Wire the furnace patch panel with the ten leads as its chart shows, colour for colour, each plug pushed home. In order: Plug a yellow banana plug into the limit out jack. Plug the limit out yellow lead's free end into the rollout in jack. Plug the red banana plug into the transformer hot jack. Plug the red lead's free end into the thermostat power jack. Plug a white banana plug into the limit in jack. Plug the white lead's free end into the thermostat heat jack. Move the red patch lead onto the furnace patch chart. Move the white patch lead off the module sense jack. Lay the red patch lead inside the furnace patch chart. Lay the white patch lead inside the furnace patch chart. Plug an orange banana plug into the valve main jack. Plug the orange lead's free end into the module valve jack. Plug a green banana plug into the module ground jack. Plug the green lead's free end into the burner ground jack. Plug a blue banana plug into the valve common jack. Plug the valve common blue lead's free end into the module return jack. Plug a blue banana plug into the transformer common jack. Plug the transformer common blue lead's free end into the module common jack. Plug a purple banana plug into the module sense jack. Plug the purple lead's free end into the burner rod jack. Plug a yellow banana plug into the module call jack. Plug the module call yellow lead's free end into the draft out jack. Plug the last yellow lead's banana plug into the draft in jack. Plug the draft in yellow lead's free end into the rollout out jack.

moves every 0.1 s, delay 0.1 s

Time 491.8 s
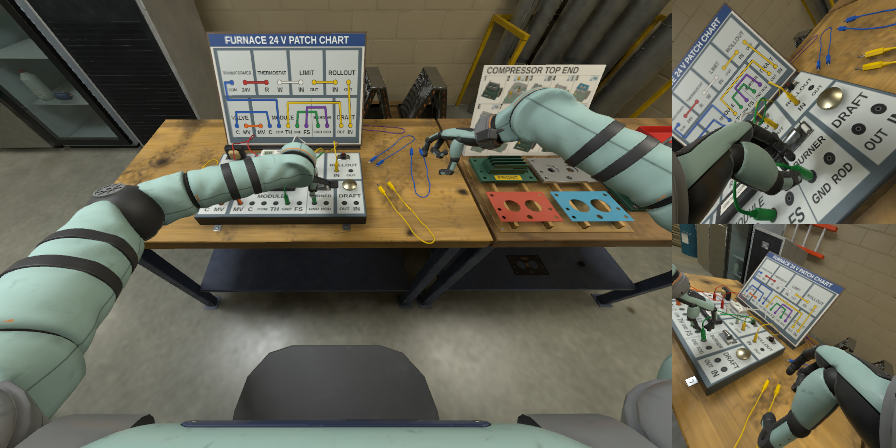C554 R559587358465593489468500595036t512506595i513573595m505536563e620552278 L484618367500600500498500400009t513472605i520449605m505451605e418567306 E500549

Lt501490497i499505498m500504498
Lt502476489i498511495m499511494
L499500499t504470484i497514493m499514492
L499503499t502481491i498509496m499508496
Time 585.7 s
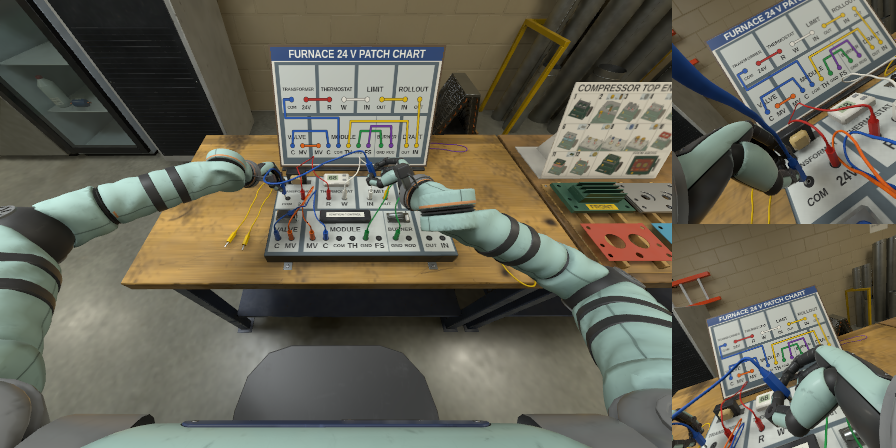C554 R520582345424547545551500586003t516526590i517547592m506537553e605586278 L461615371533594508499509400000t512470604i520452606m504462602e392564293 E500549

L500505503
L499505503
Rt502507497i500494497 L500504502
L500503501
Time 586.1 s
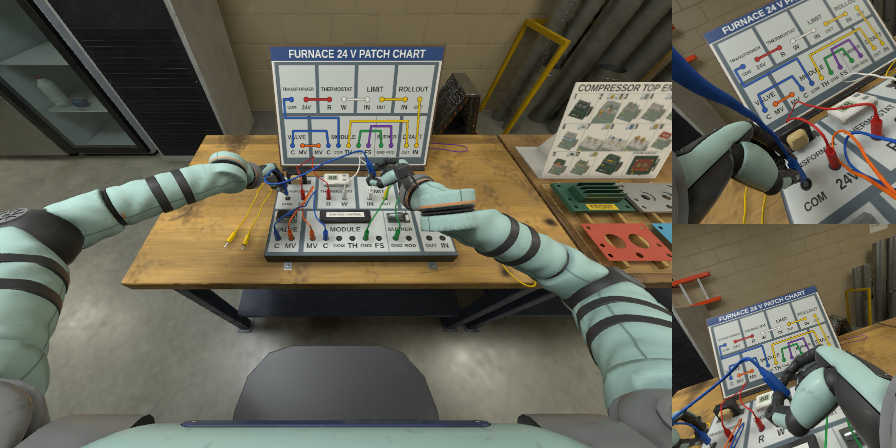C554 R520582345424547545551500586003t516526590i517547592m506537553e605586278 L461618372535593507499508400000t512470604i519452606m504462602e394566294 E500549

L500504499
L500505498
hold
hold
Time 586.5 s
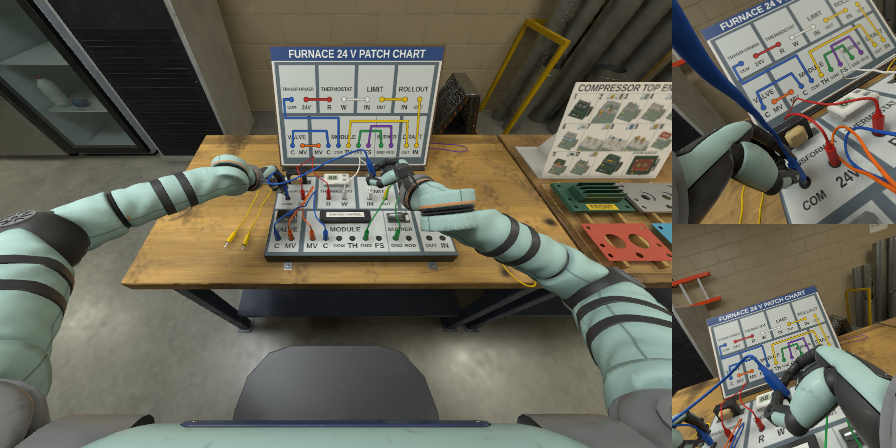C554 R520582345424547545551500586003t517526590i516547592m506537553e605586278 L461621373536593507499508400000t512470604i519452606m504462602e394567294 E500549

hold
L500503499
L500506499
L500508498
